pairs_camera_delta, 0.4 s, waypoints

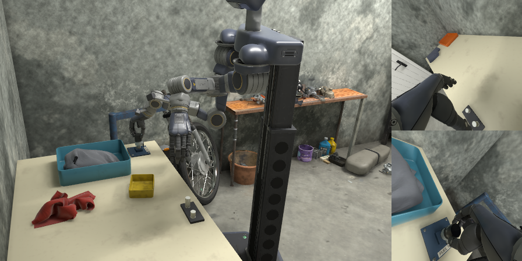R -294 22 1769, -2 92 40, -84 -23 49, 28, tips 16 25 124, 24 68 126, 6 67 125, -10 42 56, -22 42 51. L -78 74 1223, -7 91 41, -9 -41 91, 96, tips 15 12 123, 21 -106 124, 4 -106 125, -13 -107 122, -28 -104 102. Base. Camera 1602, 3 -92 -39

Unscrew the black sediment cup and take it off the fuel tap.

R: position x=+0 y=-3 z=-1 rotation rx=+0.5 ry=-40.8 rz=-17.5 grip=-15 thumb thumb_x=+0 thumb_y=+22 thumb_z=-7 index index_x=-2 index_y=-14 index_z=-4 middle middle_x=+0 middle_y=-12 middle_z=-5 ring ring_x=-1 ring_y=+1 ring_z=-1 little little_x=+0 little_y=+0 little_z=+0 | L: position x=+1 y=+0 z=+0 rotation rx=+0.0 ry=+0.0 rz=+0.1 | base forward=+0 left=+0 turn_left=+0.0
